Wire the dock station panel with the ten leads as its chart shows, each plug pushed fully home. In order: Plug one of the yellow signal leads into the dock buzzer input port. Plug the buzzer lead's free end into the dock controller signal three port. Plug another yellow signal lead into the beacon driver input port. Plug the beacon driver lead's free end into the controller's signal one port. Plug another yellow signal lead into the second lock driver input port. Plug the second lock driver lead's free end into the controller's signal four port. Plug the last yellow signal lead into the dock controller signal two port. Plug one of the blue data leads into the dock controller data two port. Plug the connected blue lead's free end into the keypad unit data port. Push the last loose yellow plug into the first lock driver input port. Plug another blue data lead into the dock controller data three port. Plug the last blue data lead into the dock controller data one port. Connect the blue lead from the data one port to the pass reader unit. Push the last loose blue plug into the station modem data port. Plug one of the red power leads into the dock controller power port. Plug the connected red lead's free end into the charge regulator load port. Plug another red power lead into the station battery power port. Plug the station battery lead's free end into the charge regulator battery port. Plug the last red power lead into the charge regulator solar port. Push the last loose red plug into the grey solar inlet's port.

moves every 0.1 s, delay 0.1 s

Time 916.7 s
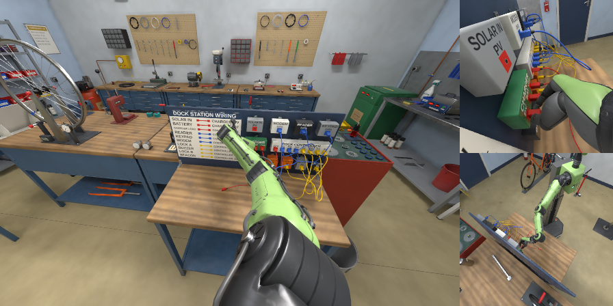C535 R526622435512572569592518465000t511537623i516558625m507545563r490543555e528593346 E440536

R501502503500500500500t505521492i504478490
R500500502500500499500t501506498i501493498
R500500502t500499500i500501500
R500500501t500498500i500502500
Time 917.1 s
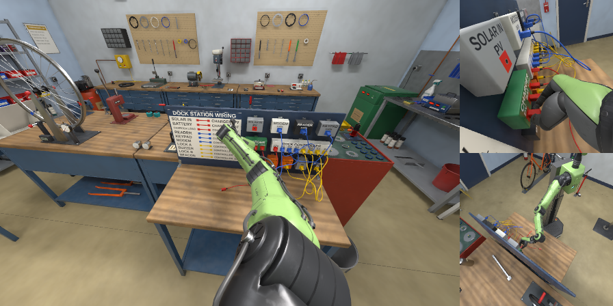C535 R526622434512572568592518465001t511536623i516560626m507545563r490543555e528593345 E440536

R500500500t500497500i500502500
R499497498t501495500i500503500m500500501
R496488493501500498500t502493501i499505500m500500502r500498505
R491479488501498497500t503495501m500499507r500497506
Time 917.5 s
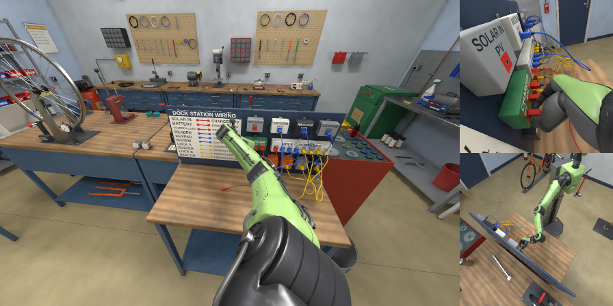C535 R525621433513572568592517465008t511532623i516563626m507545563r490543555e529593345 E440536

R481475485501492495500t503497501m500499504r500497507
R472478485501484493500m500499507r500499506
R469492491499478492500m500500505
R471507498497475491500t500497500i500502500m500500505r500501503
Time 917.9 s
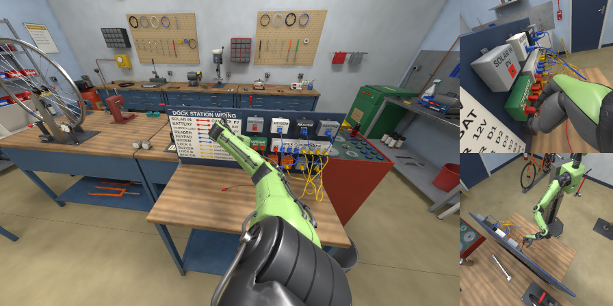C535 R516611427507570572598509482013t514527624i515567626m507543570r490540564e533594344 E440536

R476516502497475490500t500497500
R480520502497475489500
R484521501498475488500
R486522499499475488500
